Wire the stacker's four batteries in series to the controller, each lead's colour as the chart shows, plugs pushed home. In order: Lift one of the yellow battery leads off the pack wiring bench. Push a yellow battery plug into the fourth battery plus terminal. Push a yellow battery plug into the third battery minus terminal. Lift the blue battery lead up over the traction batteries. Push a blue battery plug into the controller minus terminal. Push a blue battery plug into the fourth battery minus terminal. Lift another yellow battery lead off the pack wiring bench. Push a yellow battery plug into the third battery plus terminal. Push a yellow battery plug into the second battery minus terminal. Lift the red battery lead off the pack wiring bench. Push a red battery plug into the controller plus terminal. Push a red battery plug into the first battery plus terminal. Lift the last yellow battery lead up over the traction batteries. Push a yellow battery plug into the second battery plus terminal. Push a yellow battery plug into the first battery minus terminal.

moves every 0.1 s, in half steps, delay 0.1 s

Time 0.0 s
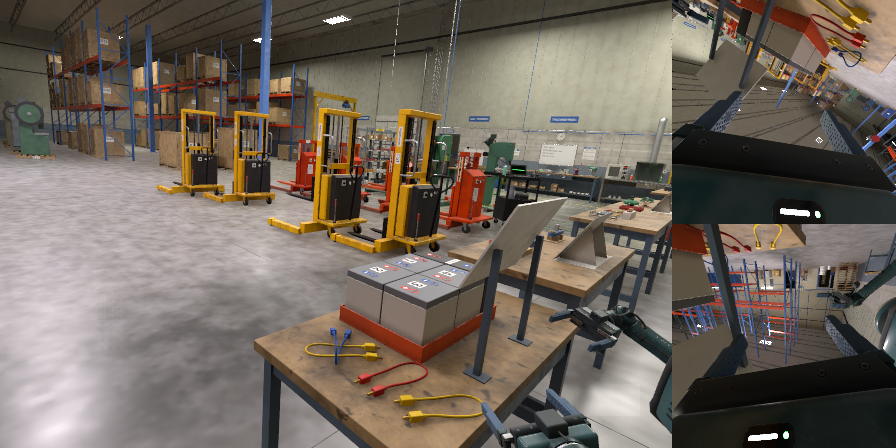C512 R669615487409507460541521411110e773644468 L589605399495506600403525493110e629656308

hold
R496482499493500505500 L505492503505504495500
R489454498485498515500 L510482508514508485500
R486426499474496523500 L512470512524512475500
R486402503465494529500 L513462514531516468500
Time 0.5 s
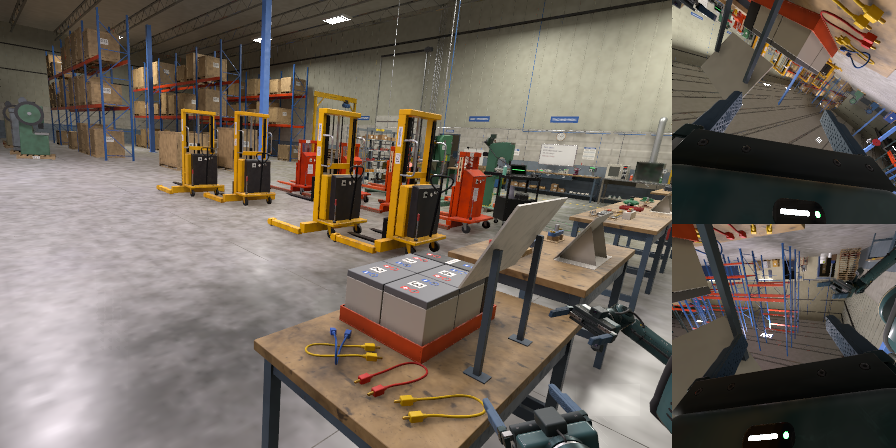C512 R667608486409498459540517410110e771645469 L590602400499500600405532499110e628657310

R489392504459492530500 L508458511531516462500
R493392505455490529500 L503456507531516460500
R500394508454488527500 L497458505531514458500
R503398514454486525500e463506529 L491462504531512458500
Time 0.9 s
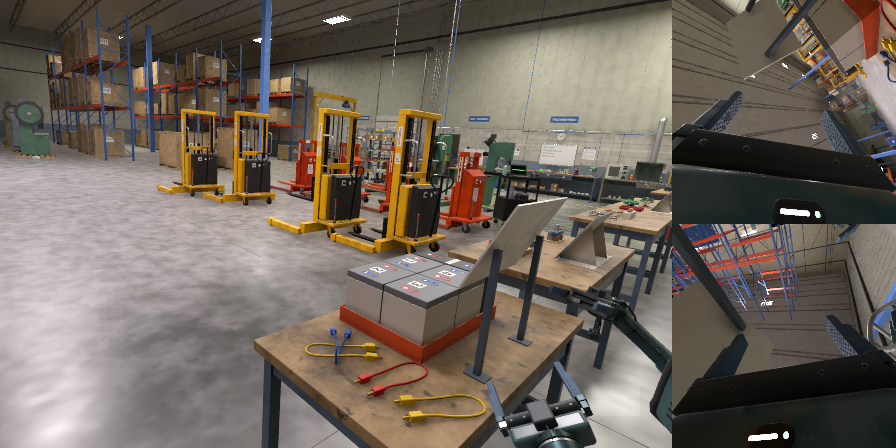C512 R665588487414470458544500410110e763648475 L592594402507478597417552518110e629661317

R505400517453484523500e465500531 L484464501528512456500
R506404519453482521500 L478468500526512454500
R506408521453480519500 L469472500526510454500
R504414524452478515500 L464478501524508453500
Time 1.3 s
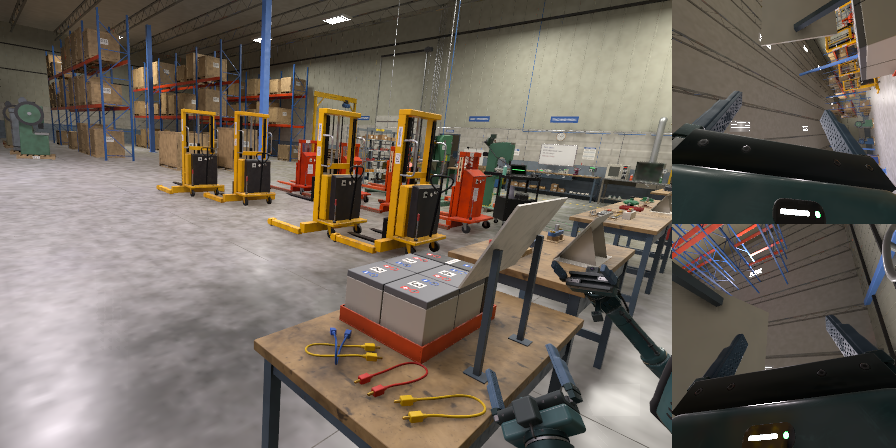C512 R666564491427441465557476422110e755648482 L588586402504453588443572540110e630664324

R502416524451476511500 L460484503521508451500
R501418524453476509500 L456488504519506452500
R496422523454474507500 L452494507517506450500
R490424524454472505500 L451498511515506448500
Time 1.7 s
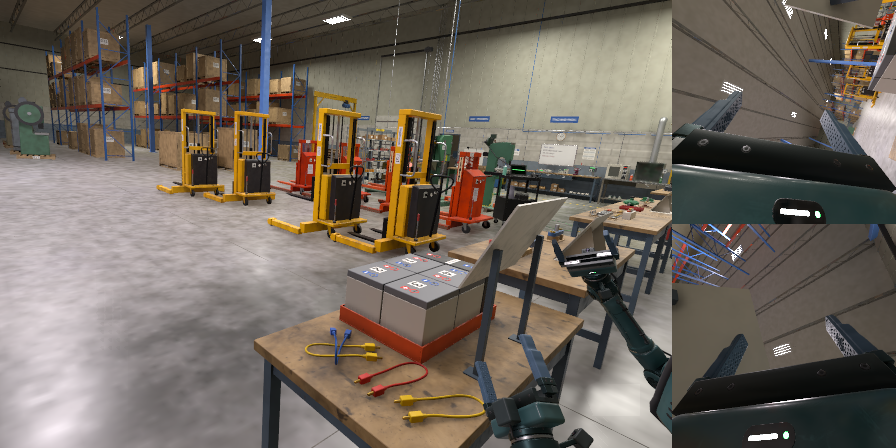C512 R666546496438425476572457445110e748645490 L578582403490441580474579555110e630666328

R486426521456472502500 L450504514513504449500
R481428520455472498500 L448510518513504449500
R475430519456472494500 L447516522508504448500
R471432518456472492500 L450518526506504446500
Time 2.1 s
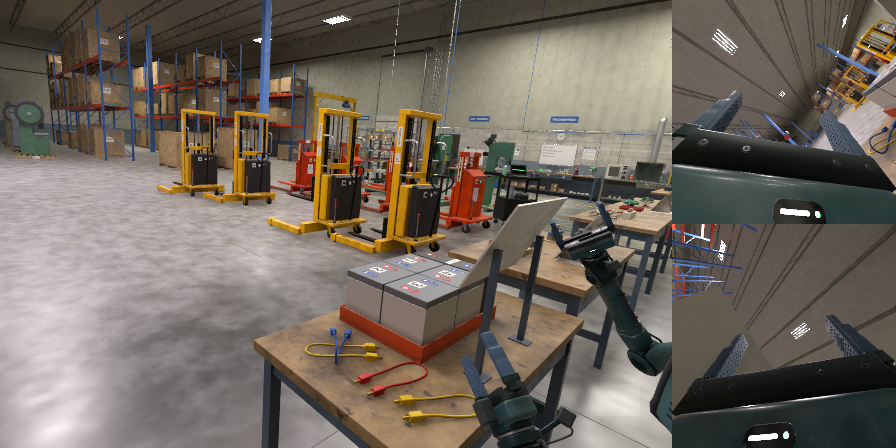C512 R663531500441420490580444479110e741636500 L567583406470440574507576564110e626663324

R469434518455474490500 L453518529504502446500
R465438519455476488500 L455520531502502447500
R463446519454476484500 L457520532498500445500
R461452520454478484500 L462520536494498446500
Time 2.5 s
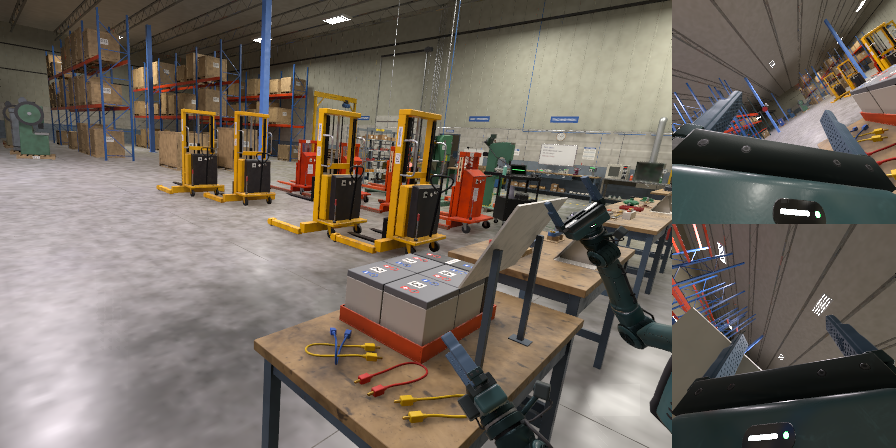C512 R656518504437423502577437510110e736620509 L559586412453451574534567566110e607641305

R461458518454480482500 L468514535492496447500
R456466516454480482500e466432516 L471510532490494447500
R456474512454480482500 L482506526488496447500
R452482507454480480500 L492504524486498446500
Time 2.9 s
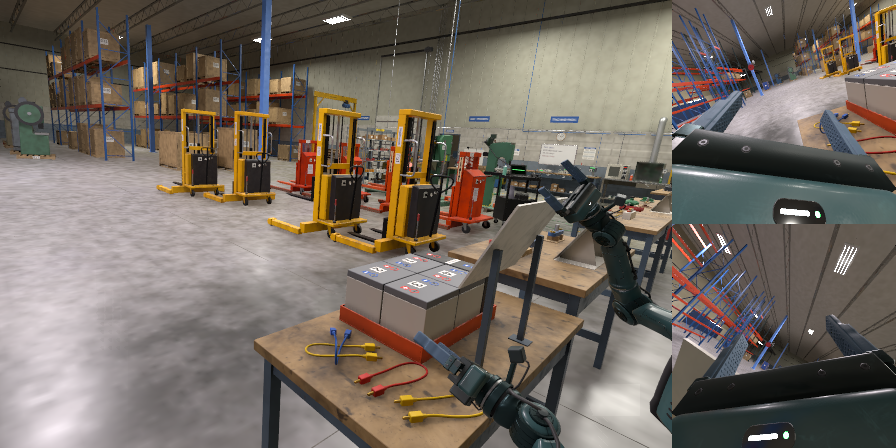C512 R647508508425437518563438547110e732604514 L551590421436480574559549564110e591623307

R455486500455482478500 L504504520486500446500
R454492494455482476500 L515504517484502448500
R453498487457482476500 L527506515480504449500
R453504478458482473500 L539508513478506449500
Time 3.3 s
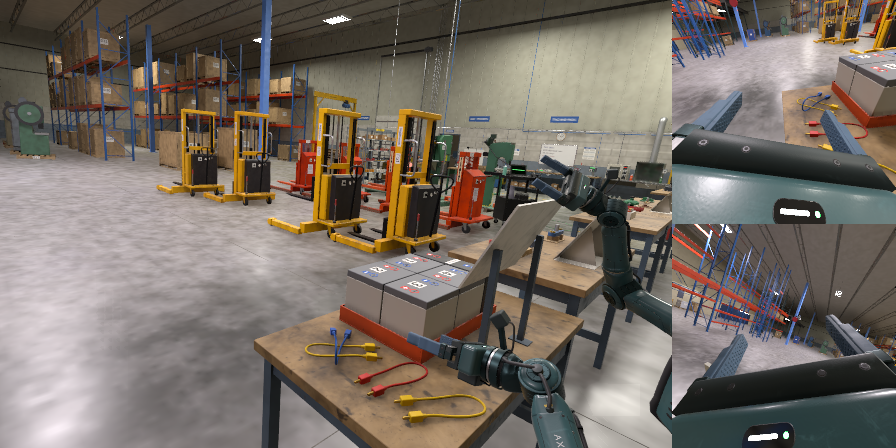C512 R638506508414455524547449571110e722593515 L552590424434510575573532560110e583616315

R454508470458484471500 L550506507477510451500
R456512463458484469500 L561506501473514454500
R461516454461486467500 L570502491469516457500
R468520447463488464500 L578500483466516460500
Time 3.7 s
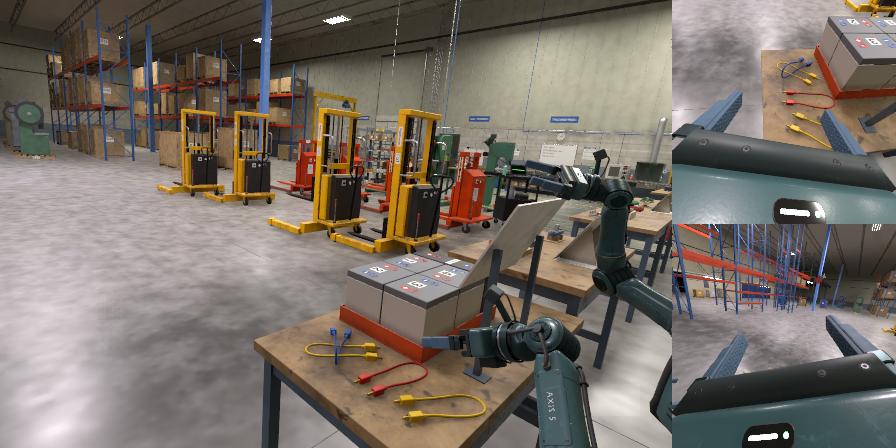C512 R627508501404486522526469592110e711582514 L564592425452548573586511549110e577610325

R472524438464488462500 L575496476469516467500
R479526433466490460500 L564494474473514475500
R487528429469494457500 L541494480481510483500
R496530425473496454500 L519498492
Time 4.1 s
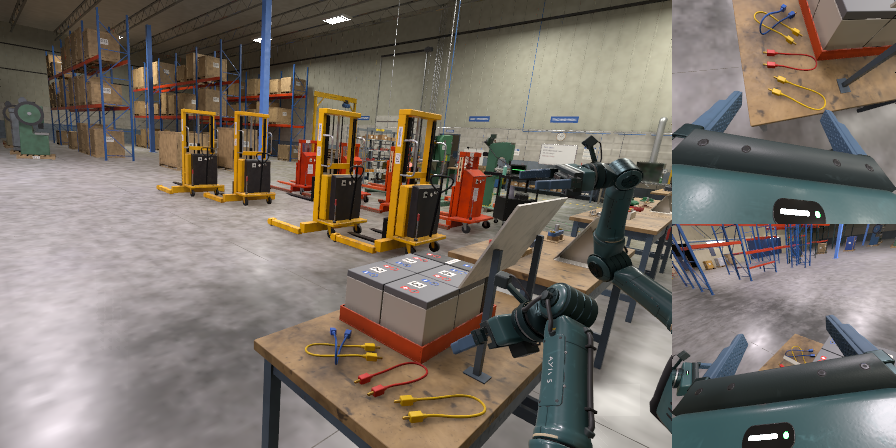C512 R622513488403519514512489599110e701570508 L579591420473571565593501538110e574604333

R505528430480498457500
R511524441485500464500
R511514461492502477500 L498500500
R505506485496500489500
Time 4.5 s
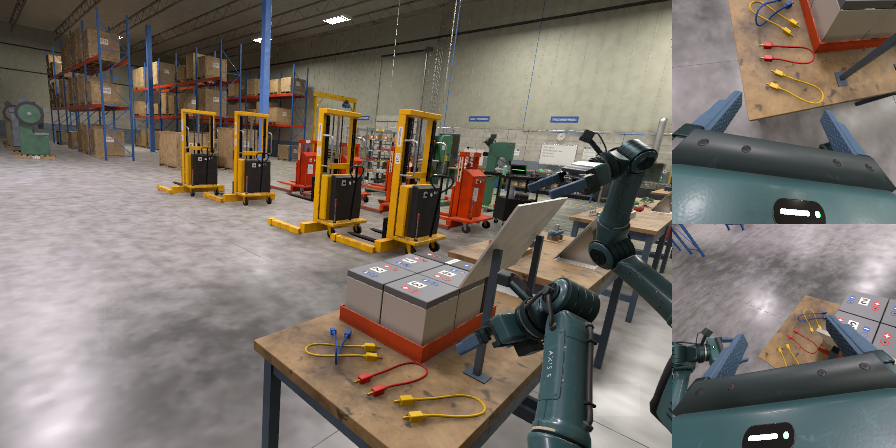C512 R623519474412547509510499600110e694558501 L580591420475573564593500537110e573602335

hold
R498500502500500500500
hold
hold
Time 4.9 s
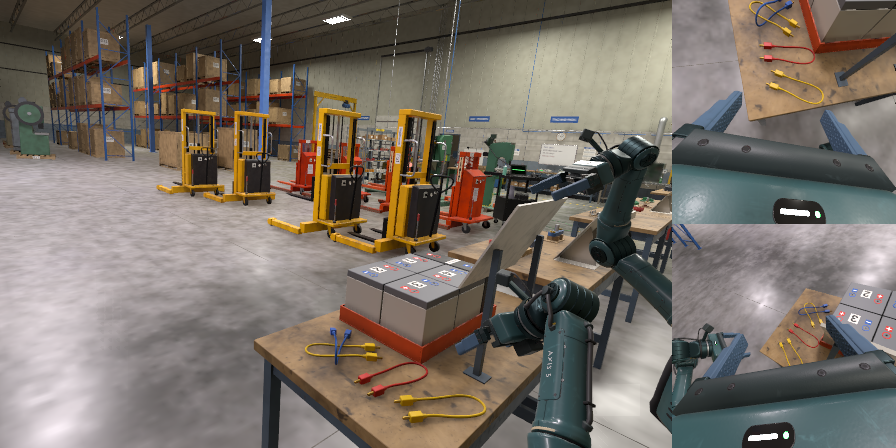C512 R623519473414550509510500599110e693556499 L580591420475573564593500537110e573603334

hold
B500500501
B501503506
B503508515
B504514525
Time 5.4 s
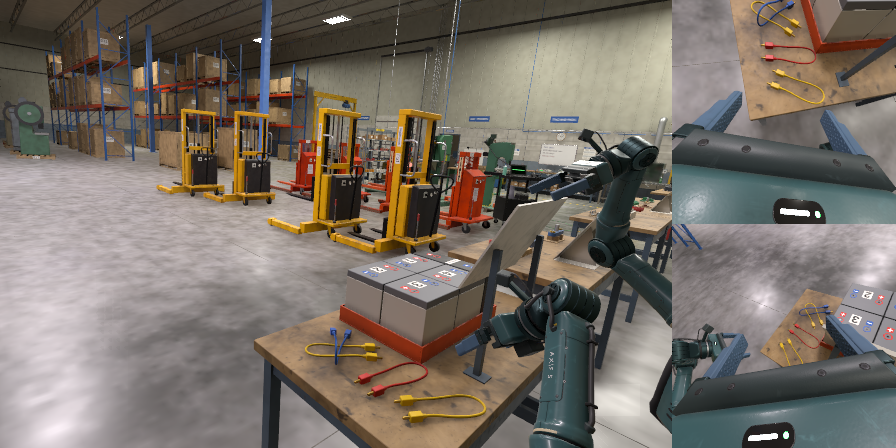C512 R622519472414550508509500600110e692556499 L579591418474573563593500538110e573603333

B506519535
R500500498 B507524544
B508528552
B508532558
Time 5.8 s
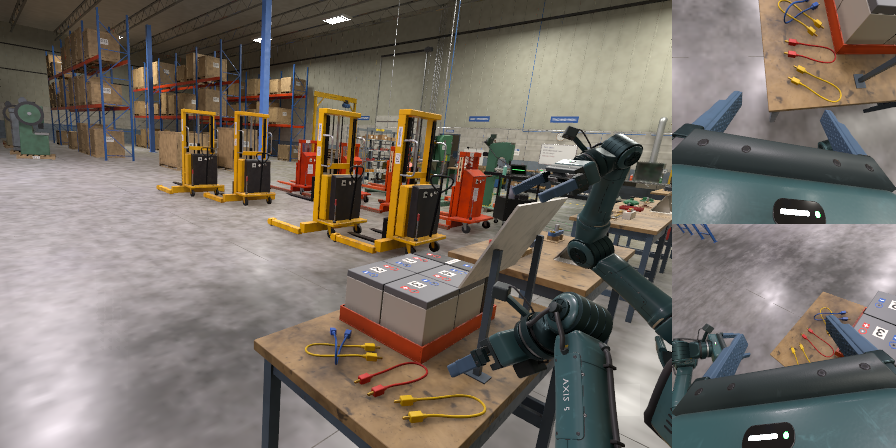C512 R608519461413550500500500600110e675556494 L570591403468573560589500546110e572603317

B509535563
B510536567
B510537569
B510537569
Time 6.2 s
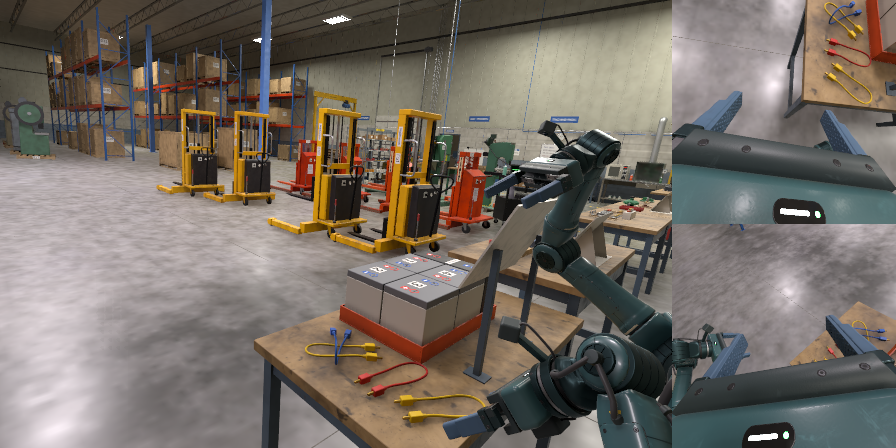C512 R580519430415550481478500598110e643556479 L555591366456573553577500564110e575603287

B509537567
B509535564
B509533560
B508529555
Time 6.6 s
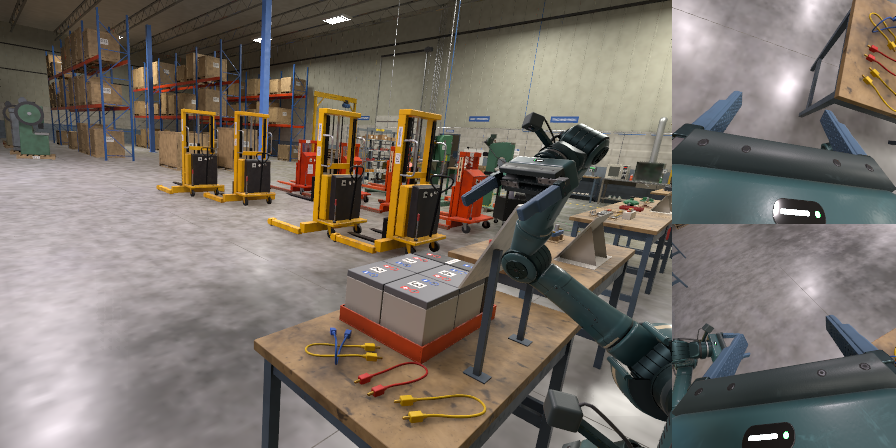C512 R561519397421550465460500591110e612556457 L549591329447573543563500578110e585603255

B507525548
B506521539
B505516530
B503511520
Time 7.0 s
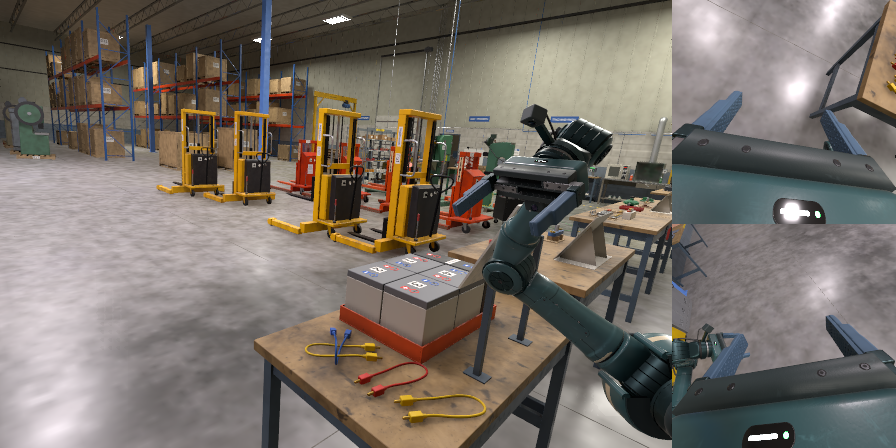C512 R552519372426550455448500585110e593556437 L550591303441573535552500586110e595603233

B502505510
B502503502
L500500502 B506505499
B512511499
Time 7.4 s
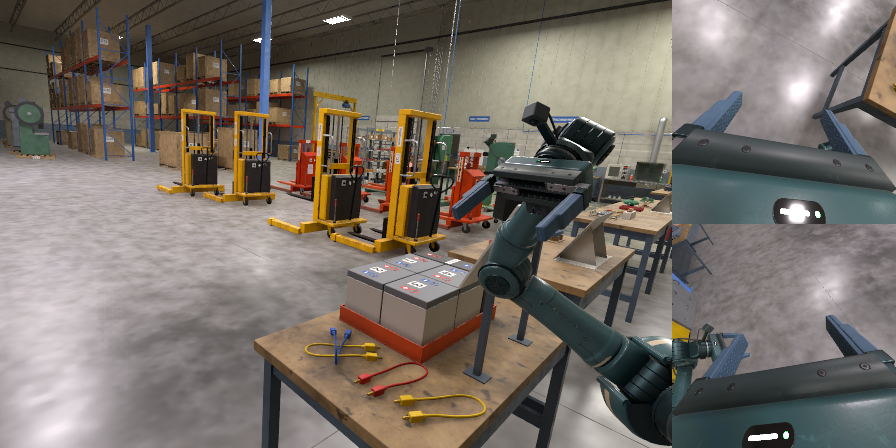C512 R550519367427550453446500584110e589556431 L550591298441573534550500587110e599603227

B518517500
B522523501
B526527501
B530530500
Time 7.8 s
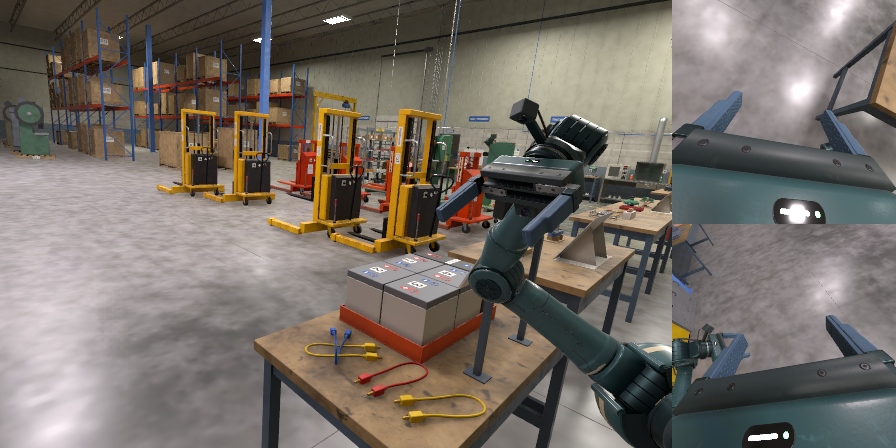C512 R542519360427550453445500584110e582556425 L542591290440573534549500587110e591603221

B534532500
B536535500
B537536500
B538537500
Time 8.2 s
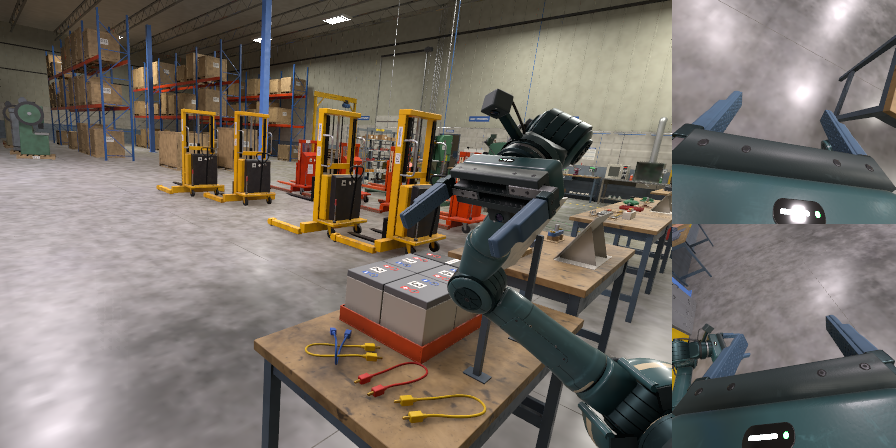C512 R527519345427550453445500584110e568556411 L527591276441573534549500587110e577603208

B537537500
B536536500
B534533500
B531530500
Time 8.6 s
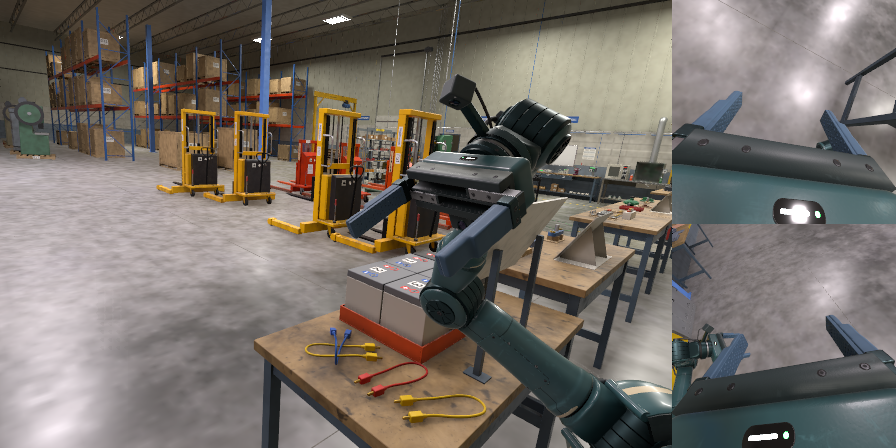C512 R511519330427550453445500584110e551556396 L511591261441573534549500587110e561603192

B528527500
B523523500
B518518501
B513513501
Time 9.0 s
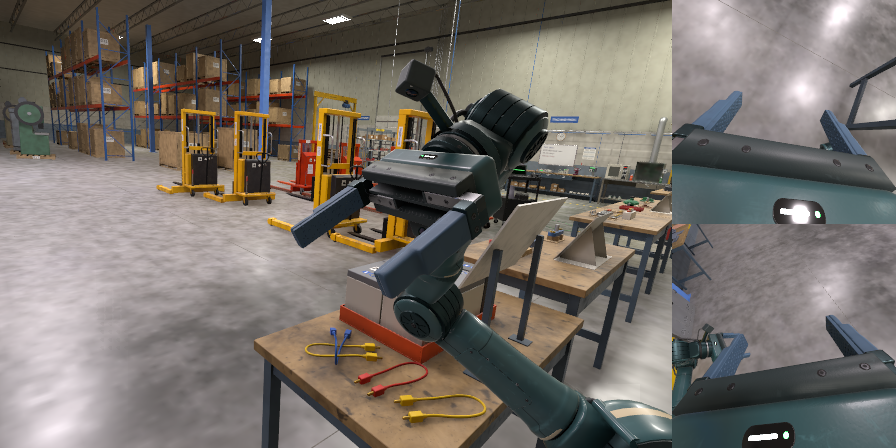C512 R499519319427550453445500584110e539556384 L499591250441573534549500587110e548603180

B508508500
B504503499
B504500498
B507499497
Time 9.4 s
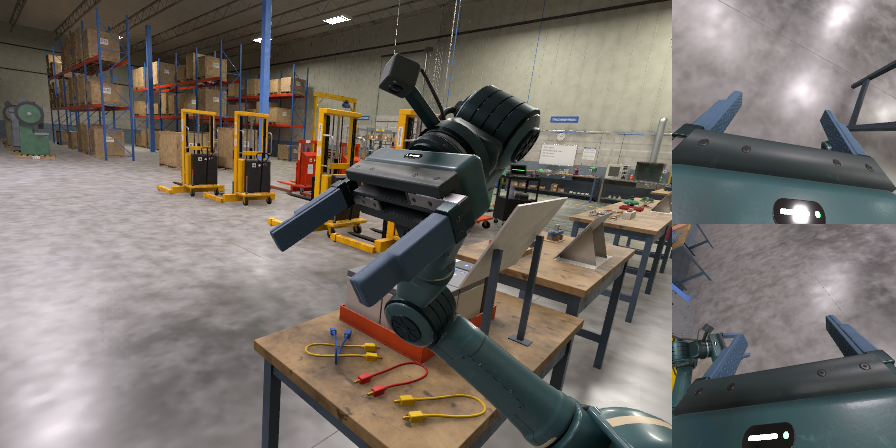C512 R496519316427550453445500584110e535556380 L496591247441573534550500587110e544603176

B512499495
B517499493
B522499491
B527498489
